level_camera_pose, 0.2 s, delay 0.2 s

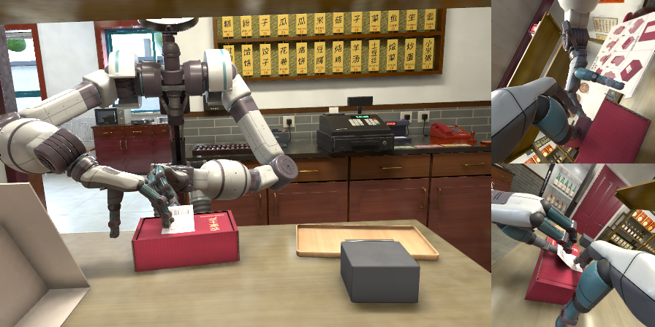R -264 301 814, 25 97 -4, 96 -25 -15, 119, tips 21 -14 152, 30 130 154, 6 130 155. L -206 267 881, 34 37 -86, 37 79 49, 28, tips 21 -34 153, 30 -82 154, 5 -82 155. Base. Camera 386, -1 19 98, 100 4 0
R434575453525597496596475485119t500500500i500500500m500500500 L449567470534537414537579549028t500500500i500500500m500500500 B500500500

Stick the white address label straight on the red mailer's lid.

R434579453 Lt500501500
